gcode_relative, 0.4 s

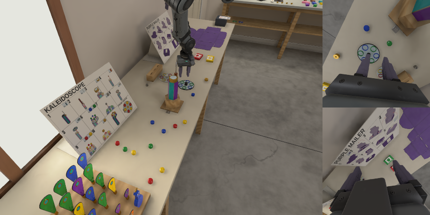R 479 -204 372, 16 -10 -98, -56 -83 -1, 94. L 236 234 118, 3 -5 -100, 87 49 0, 36. Base. Camera -36 1244 778, 29 -68 -67, -92 -38 -1

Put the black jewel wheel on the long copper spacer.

T2 G91 G1 X-3.5 Y-45.1 Z-60.2 A2.3 B1.5 C12.4 S36.4
